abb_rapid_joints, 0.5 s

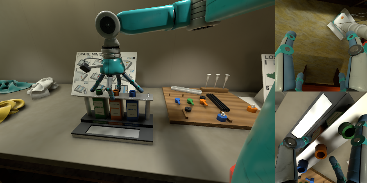R joints 73 62 -74 103 87 -83 109, 459 -274 943, -1 -2 -100, 60 -80 1, 58, tips 0 -36 123, 92 0 113, 0 36 123, -96 0 108. L joints 88 78 -44 114 -61 114 -25, 347 300 1223, 0 0 -100, 0 -100 0, 126, tips 0 73 123, 73 0 123, 0 -73 123, -73 0 123. Torso joints 478. Base. Head -46 23. Camera 141 -66 1107, 64 -66 -39, -72 -70 0
T_ROB_R: MoveAbsJ [72.6,61.9,-74.2,102.7,87.4,-82.5,108.7], vmax, fine, tool0;
T_ROB_R: g_MoveTo 58.3;
T_ROB_R: Set_thumb [0.0,-36.1,123.3];
T_ROB_R: Set_index [91.6,0.0,112.5];
T_ROB_R: Set_middle [0.0,35.6,123.2];
T_ROB_R: Set_ring [-96.3,0.0,108.5];
T_ROB_L: MoveAbsJ [88.5,77.8,-44.2,114.0,-60.7,114.4,-24.6], vmax, fine, tool0;
T_ROB_L: g_MoveTo 126.1;
T_ROB_L: Set_thumb [0.0,72.7,123.1];
T_ROB_L: Set_index [72.8,0.0,123.1];
T_ROB_L: Set_middle [0.0,-72.8,123.1];
T_ROB_L: Set_ring [-72.8,0.0,123.1];
Set_torso [478.2];
Set_base [0.0,0.0,0.0];
Set_head [-45.7,23.1];

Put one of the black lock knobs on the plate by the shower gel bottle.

T_ROB_R: MoveAbsJ [73.5,62.4,-73.5,103.1,88.5,-83.6,108.7], vmax, fine, tool0;
T_ROB_R: g_MoveTo 58.1;
T_ROB_R: Set_thumb [0.0,-35.9,123.3];
T_ROB_R: Set_index [93.8,0.0,110.4];
T_ROB_R: Set_middle [0.0,35.5,123.3];
T_ROB_R: Set_ring [-96.7,0.0,108.0];
Set_head [-45.5,23.1];
